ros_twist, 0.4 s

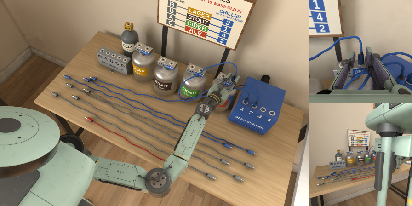R 893 -449 1034, 97 -24 1, -24 -97 0, 28. Base. Camera 96 -431 1950, 47 23 -85, 46 -89 1

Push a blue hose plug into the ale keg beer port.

twist: {linear: {x: -0.142, y: 0.181, z: -0.005}, angular: {x: 0.41, y: 0.10, z: -0.29}}
gripper: {position: 0.028}
cmd_vel: {linear: {x: 0.000, y: 0.000}, angular: {z: 0.000}}
